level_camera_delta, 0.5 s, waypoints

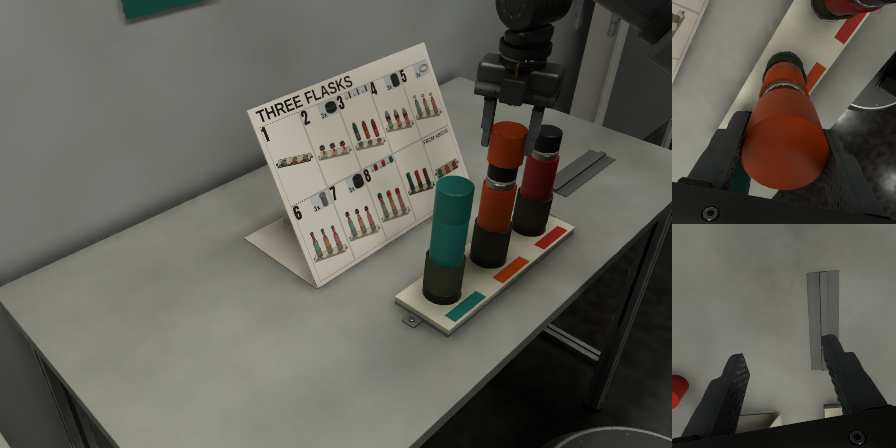R 511 416 1252, 0 100 0, 79 0 -61, 56. L 255 452 841, 0 100 0, 90 0 -43, 53. Base. Camera 687, 0 58 81, 100 0 0

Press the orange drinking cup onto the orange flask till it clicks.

R500500500 L500520500500500500489 B500500500
